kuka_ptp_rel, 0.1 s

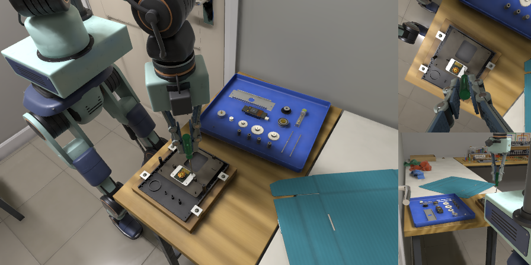R joints 46 33 45 112 -31 48 -115, 473 -76 162, 1 0 -100, 74 67 0, 16. Torso joints 388. Base. Camera 701 -335 585, -39 52 -75, 84 54 -6

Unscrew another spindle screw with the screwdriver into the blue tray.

PTP_REL {A1 -0.93, A2 -0.78, A3 -1.36, A4 0.01, A5 1.29, A6 -0.36, A7 4.84}
GRIP(0.0)
